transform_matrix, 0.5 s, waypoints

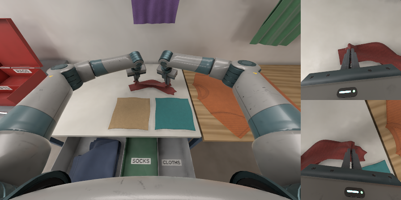R 738 -133 246, 29 -18 -94, -52 -86 0, 6. L 773 114 247, 40 13 -91, 31 -95 0, 4. Base. Head 0 51. Camera 133 0 795, 62 0 -79, 0 -100 0
right matrix: 0.805 -0.516 0.292 0.738 -0.485 -0.857 -0.176 -0.133 0.341 0.000 -0.940 0.246; gripper: 0.006
left matrix: 0.863 0.306 0.403 0.773 0.279 -0.952 0.127 0.114 0.422 0.003 -0.907 0.247; gripper: 0.004
base: 0.000 0.000 0.000
head: 0.001 0.898

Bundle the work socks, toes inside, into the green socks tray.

right matrix: 0.807 -0.511 0.296 0.725 -0.481 -0.859 -0.175 -0.133 0.344 -0.001 -0.939 0.219; gripper: 0.007
left matrix: 0.863 0.305 0.403 0.760 0.276 -0.952 0.130 0.114 0.424 -0.001 -0.906 0.220; gripper: 0.000
